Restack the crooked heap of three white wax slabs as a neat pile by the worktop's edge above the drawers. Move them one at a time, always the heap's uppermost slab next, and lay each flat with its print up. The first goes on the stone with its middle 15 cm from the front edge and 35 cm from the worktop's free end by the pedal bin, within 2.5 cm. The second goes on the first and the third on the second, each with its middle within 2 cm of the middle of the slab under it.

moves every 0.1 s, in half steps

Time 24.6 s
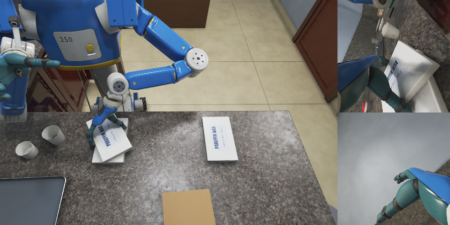C557 R434573317592483464461472412096t515488623i521606624m504606625e353658354 L443682340521591464586500551096t515517620i521382616m504383619e529643403

Lt501476505m500510502
Lt501476505i500518506m500511502
L500488502
L502466502
L520444501500504500500
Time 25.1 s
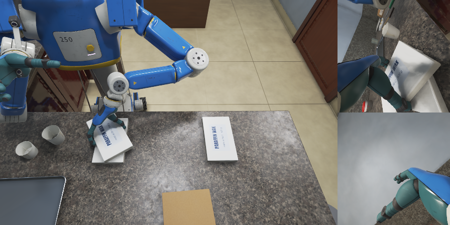C557 R434573317592483464461472412096t515488623i521606624m504606625e353658354 L443681340522591464586500551096t517515620i521384617m504385619e529642403

L550428502498510500500
L582432503500514500500t498476504
L604450504500516500500
L614470503500516500500
L618484503500514500500
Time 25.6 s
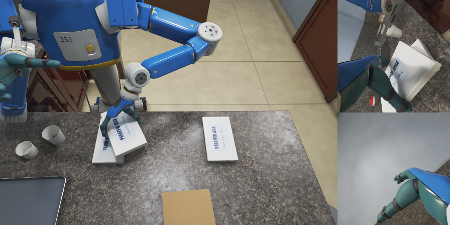C557 R434573317592483464461472412096t515488623i521606624m504606625e353658354 L462669340517591462591500541096t517515620i521385617m504385619e541621418

L618488501500514500500
L618490501500514500500
L620492501500514498500
L618492501500514498500
L620492501500516498500t497476505i499515505m501509502
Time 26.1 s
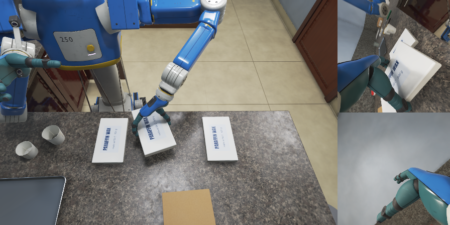C557 R434573317592483464461472412096t515488623i521606624m504606625e353658354 L491668340513591460595500531096t516515620i521385617m504385619e543603436

L618492501500516500500
L616492503500516500500
L616492503500516500500
L618492501500516500500
L618492501500516498500e504526488
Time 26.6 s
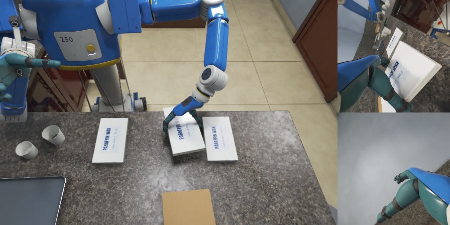C557 R434573317592483464461472412096t515488623i521606624m504606625e353658354 L520668340507591459598501518096t515516620i522385617m505385619e543602440

L616494501500514498500t500475505m500509502e503528480
L618496501500514498500
L616502501500514498500
L612510501500514498500
L594524502500512498500
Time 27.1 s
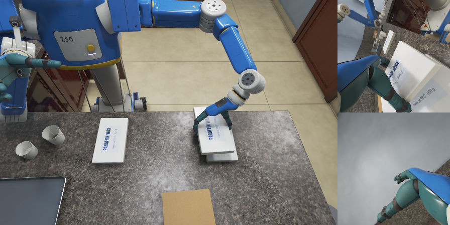C557 R434573317592483464461472412096t515488623i521606624m504606625e353658354 L549669340502590457600501506096t515516620i522385617m505385619e544612433

L560536504502508498500
L526534503502504498500
L506516502
hold
hold
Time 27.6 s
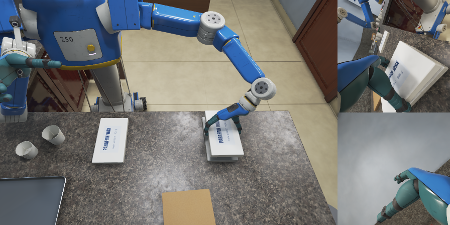C557 R435573317592483464461472412096t515488623i521606624m504606625e353658354 L557676340500591458600501502096t515516620i522385617m505385619e543619427

hold
hold
hold
hold
L496490504
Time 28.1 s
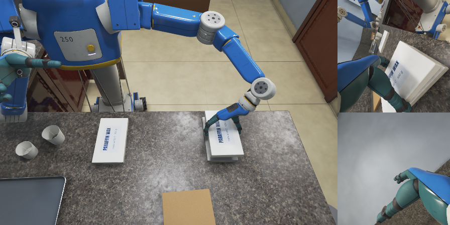C557 R434573317592483464461472412096t515488623i521606624m504606625e353658354 L557676340501591458600500502096t515516620i522385617m505385619e543619427

hold
Lt501475505i498514505
hold
hold
L494500500
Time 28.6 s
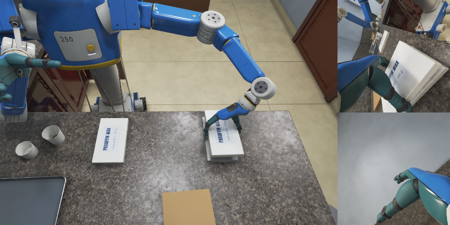C557 R434573317592483464461472412096t515488623i521606624m504606625e353658354 L557676340501591458600500502096t517515620i521384617m505385619e543618427

L492508500
L490518500
L492520500500502500500
L492516498t498475504
L494512498t500480505i499511504m500507502
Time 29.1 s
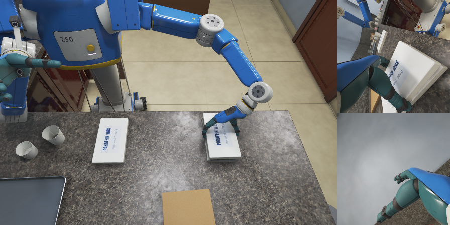C557 R435573317592483464461472412096t515488623i521606624m504606625e353658354 L556681339500591458600500501096t517515620i521384617m505385619e542621426

L494506500t499494502i500504502m500502501
Lt500501499i500499499m500499499
Lt500503498i500497497m500497497
Lt500504498i500495496m500495496
Lt499512493i500490493m500491494
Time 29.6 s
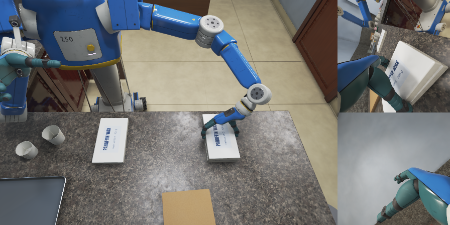C557 R434573317592483464461472412096t515488623i521606624m504606625e353658354 L556682339500591458600500501096t517519619i521381614m505382617e542622426

Lt498511494i500493496m500494496
L498498502i500498500m500496498
Lt499503497
hold
Li500501500
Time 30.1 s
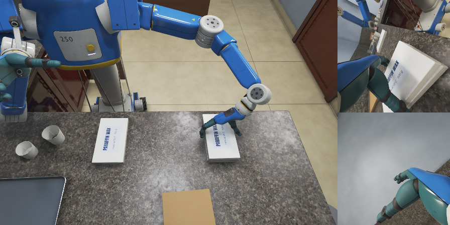C557 R434573317592483464461472412096t515488623i521606624m504606625e353658354 L556682339500591458600500501096t516531612i521376612m505375613e542622425

hold
hold
hold
L494472502t500505495i500494495m500494495e502482502
L486448503
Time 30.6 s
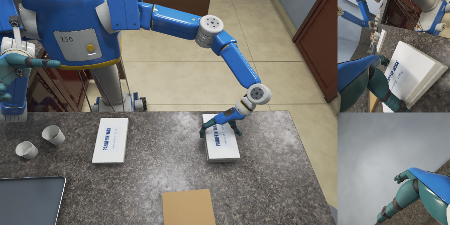C557 R434573317592483464461472412096t515488623i521606624m504606625e353658354 L556681339500591458600500501096t516532611i521375611m505374612e542621426

L456432502t500505495
L420438503
L392454504
Re504500500 L380472505e503460534
L376488505e501468524
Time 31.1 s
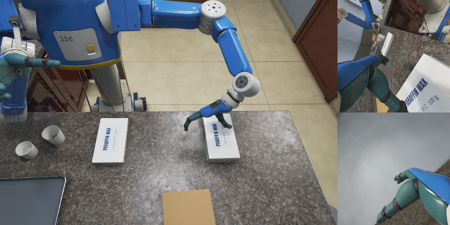C557 R434573318592483464461472412096t515488623i521606624m504606625e353658354 L538670339501591458600500501096t515536606i521371607m505369608e544611434

L376496503e500480512
L376500503e500492506
L376500503e500498500
L374500503e500502490
L374500503
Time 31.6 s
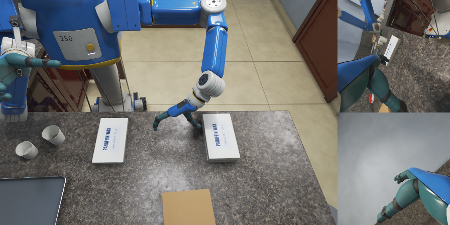C557 R434573318592483464461472412096t515488623i521606624m504606625e353658355 L508670340501591458600500501096t515536606i521370607m505369608e544608435

L376500503
L376500503
L376500503
L374502503
L376506503
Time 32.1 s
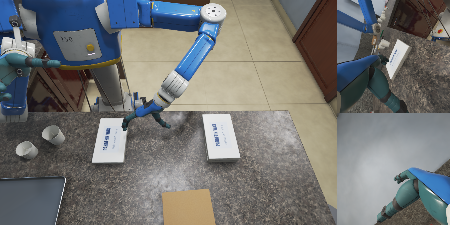C557 R434573318592483464461472412096t515488623i521606624m504606625e353658354 L479671340501591458600500501096t515536606i521370607m505369608e543613427

L376508503e487538434
L378512503
L380516505
L396520504
L420520503498498500500
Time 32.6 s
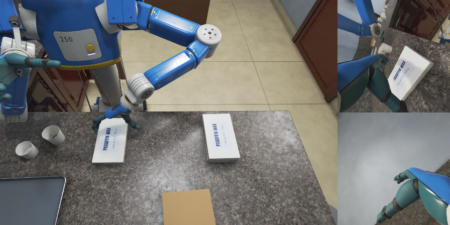C557 R434573317592483464461472412096t515488623i521606624m504606625e353658354 L451675340500591458600500501096t515536606i521370607m505369608e538624410

L454512502
hold
hold
hold
hold
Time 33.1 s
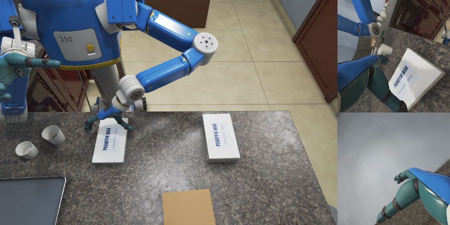C557 R434573318592483464461472412096t515488623i521606624m504606625e353658354 L445677340501591458600500502096t515536606i521370607m505369608e536628406

hold
hold
L498500500
hold
hold
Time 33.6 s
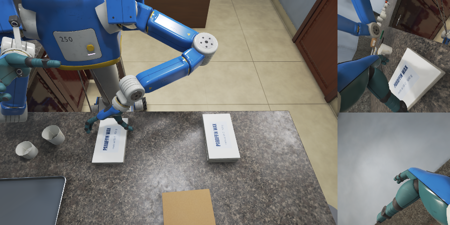C557 R434573317592483464461472412096t515488623i521606624m504606625e353658354 L445677340501591458600500502096t515536606i521370607m505369608e536628406

hold
L500510498
L500524496
L500540492
L500546490t500496504i500505504m500506504
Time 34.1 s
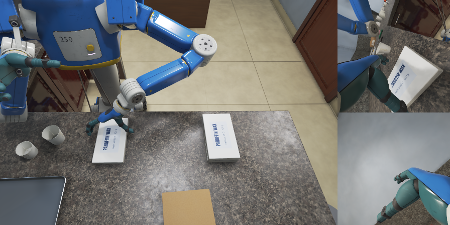C557 R434573317592483464461472412096t515488623i521606624m504606625e353658354 L446681339501591458600500502096t515536606i521370607m505369608e535630406

L498542490t500495505
L500530492i500504504m500505504
L498516498t500497503i500504503m500504504
Lt500497503i500504504m500504504
Lt500497502i500505504m500505504
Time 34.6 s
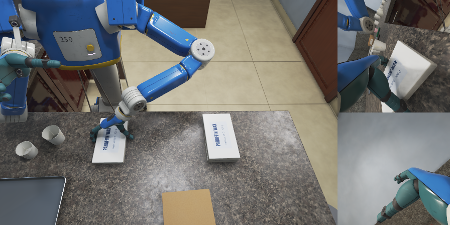C557 R434573317592483464461472412096t515488623i521606624m504606625e353658354 L446688337501591458600500502096t515531612i521377613m505377615e534634406

Lt500497502i500499500m500505504
Lt500497502i500499499m500505504
L500498500t500497502m500503502
Lt500497501m500500499
Lt500497502
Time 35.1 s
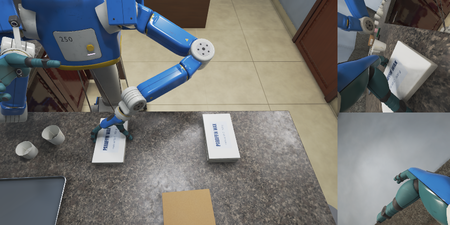C557 R434573317592483464461472412096t515488623i521606624m504606625e353658354 L445688337501591458600500502096t516526615i521377613m505380618e534634406

Lt500497502
Lt500496502
hold
Lt500498501
hold
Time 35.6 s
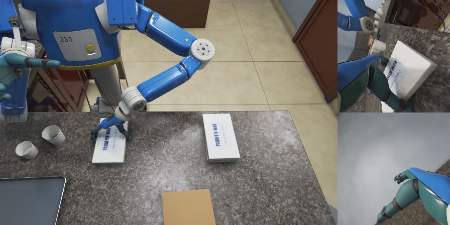C557 R434573317592483464461472412096t515488623i521606624m504606625e353658354 L446688337501591458600500502096t516521617i521376613m505379617e534634406

hold
Lt500501500
Lt500498501i500505503m499503501
Lt500488504i500511505m499507502
Lt501476506i499517507m500511503
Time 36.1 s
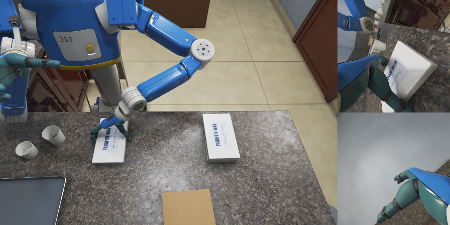C557 R434573317592483464461472412096t515488623i521606624m504606625e353658354 L445688337501591458600500502096t515519619i521380614m504381617e534634406

Lt501475506i500517506m500510502
Lt501477505m500510502
Li500516506m500511503
L500486502
L502466502
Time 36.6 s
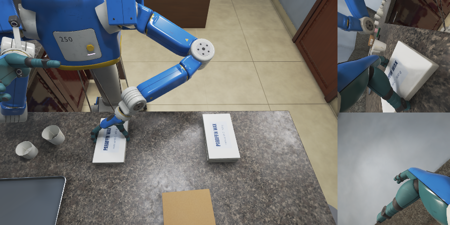C557 R434573317592483464461472412096t515488623i521606624m504606625e353658354 L446688337501591458600500502096t516513621i521383616m504384618e534634406

L518442501t499480504
L544426502
L574426505
L594440506
L608456506t498477505i499513505m500508502
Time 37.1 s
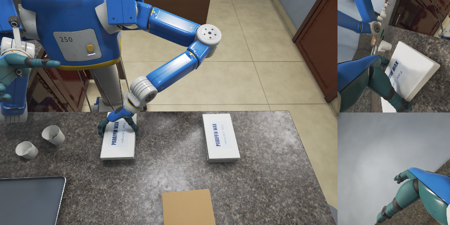C557 R434573317592483464461472412096t515488623i521606624m504606625e353658354 L458674338501591458600500502096t517515620i522384617m505385619e540621414

L614470505
L616476503
L614480505
L614480505
L614482505e504468542
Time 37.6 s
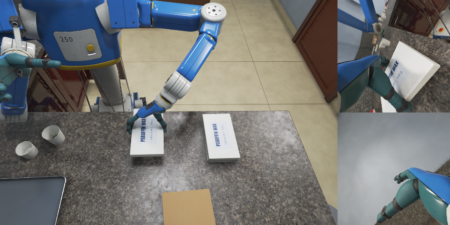C557 R434573317592483464461472412096t515488623i521606624m504606625e353658354 L486670338500591458600500502096t516515621i521384617m505384619e544611429

L614480503e501470532
L614480503500498498500e501476528
L614480505e499480518
L614480505e499486514
L614482505e500500502
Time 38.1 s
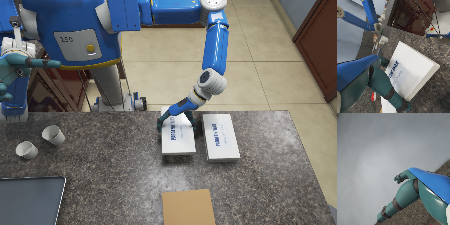C557 R434574317592483464461472412096t515488623i521606624m504606625e353658354 L514667339501591458600500502096t516515621i521384617m505384619e544605436

L614478503500498500500e500502500
L614482507
L614484507
L614488505
L612500503
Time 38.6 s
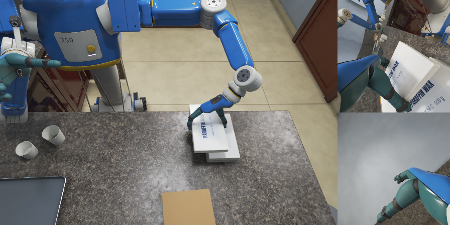C557 R434573317592483464461472412096t515488623i521606624m504606625e353658354 L543664340500590457600501503096t516515621i521384617m505384619e544608434

L592514504
L560530504
L528530503
L508516504
hold
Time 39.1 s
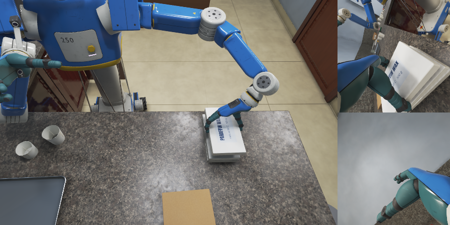C557 R435573317592483464461472412096t515488623i521606624m504606625e353658354 L557670340500591458600501503096t516515621i521384617m505384619e543615428

hold
hold
L496492502
hold
L496490502
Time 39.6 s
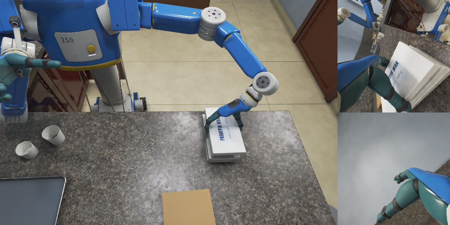C557 R434573317592483464461472412096t515488623i521606624m504606625e353658354 L557670340501591458600500503096t516515621i521384617m505384619e543615428

L494490502e500492496
hold
hold
hold
Lt498477504i500512504
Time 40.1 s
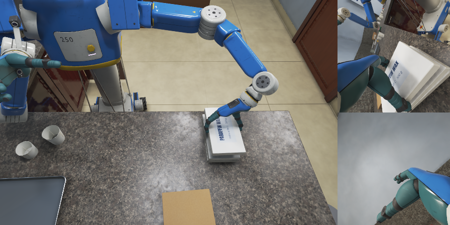C557 R434573317592483464461472412096t515488623i521606624m504606625e353658354 L557670340501591458600500503096t516515621i521384617m505384619e543614428

hold
L496500504
L494508502
L494516502
L494520502500502500500
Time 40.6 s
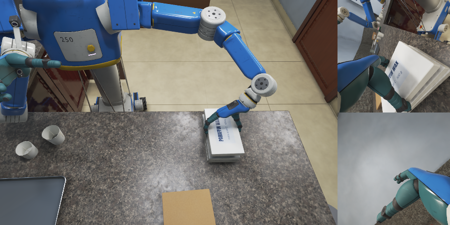C557 R434573317592483464461472412096t515488623i521606624m504606625e353658354 L556672340501591458600500503096t516514621i522384616m505384619e543615428

L494518502
L494514500t500481504i499509503m500507501
L496504500t499494502i500503502m500502501
L496498502t500501499i500499499m500499499
Lt504504498i500497498m500497498
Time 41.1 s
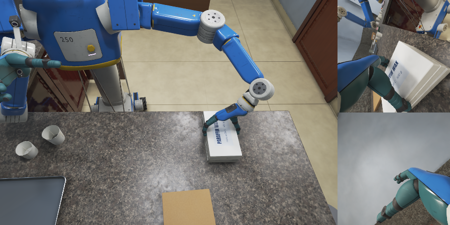C557 R434573317592483464461472412096t515488623i521606624m504606625e353658354 L556677339500591458600501502096t516516620i522382616m505383619e543618427

Lt501505497i500495496m500495496
Lt498512494i500491493m499493495
Lt500512493i499494496
Lt497508495i499499500
Lt499504497
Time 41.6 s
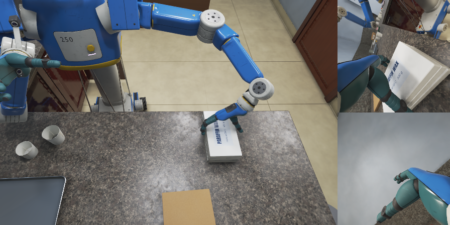C557 R434573317592483464461472412096t515488623i521606624m504606625e353658354 L556676339501591458600500502096t517530613i521375610m504376613e543618427

hold
Li500500501
hold
hold
hold
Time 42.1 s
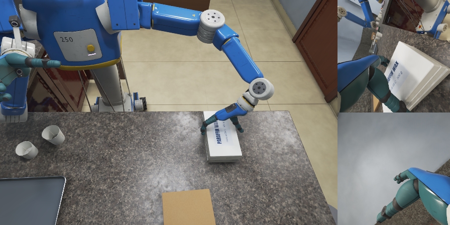C557 R434573317592483464461472412096t515488623i521606624m504606625e353658354 L556676339501591458600500502096t515531612i521376612m504376613e543618427

L498476502t500505495i500495495m500494495
L496452504
L489424512498500498500
L479410523496500498500t500502498i500498498
L466408539492500500500
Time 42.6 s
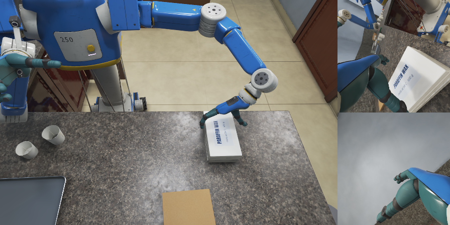C557 R434573317592483464461472412096t515488623i521606624m504606625e353658354 L555665341501590457600500502096t515536607i521371607m504370608e544611432

L456418552490500500500t500501499
L456442548
L464462538496502500500
L471476529496502502500
L473480527
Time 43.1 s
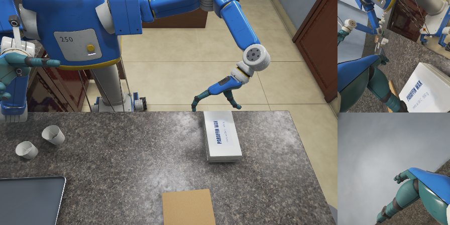C557 R434573318592483464461472412096t515488623i521606624m504606625e353658354 L546652350501588452600500502096t515536606i521370607m504370608e541592444

L473480527496500500500
L473480527e483450519
L477480527496500500500e489470524
L475480527e493486530
L475484529496500500500e489486532
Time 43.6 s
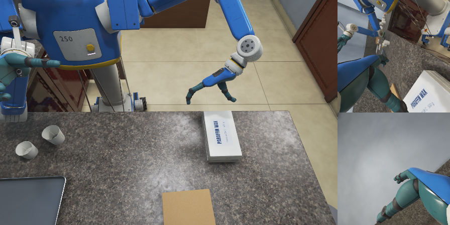C557 R434573317592483464461472412096t515488623i521606624m504606625e353658355 L541648356501587450600500502096t515536606i521370607m504370608e537580449

L477484529496500500500e489488530
L479484525e489490526
L477482525496500500500e489490528
L473482527e487490533
L475482525496500500500e487490529
